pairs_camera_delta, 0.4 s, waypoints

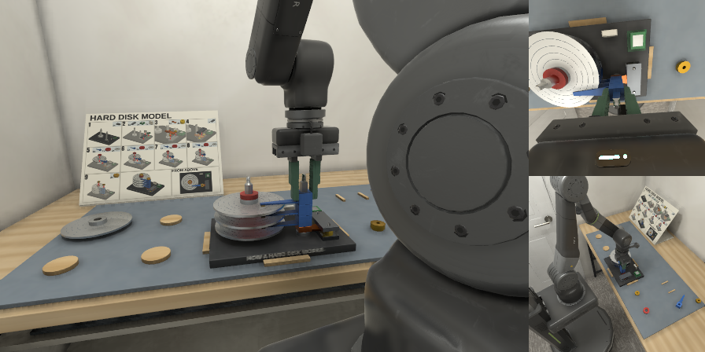R 75 31 497, 3 97 25, 98 -7 16, 25. Base. Camera 261, -3 -97 -24

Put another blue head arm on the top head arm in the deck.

position x=+0 y=+0 z=+1 rotation rx=-0.3 ry=+0.0 rz=+0.0 grip=+23 | base forward=+0 left=+0 turn_left=+0.0
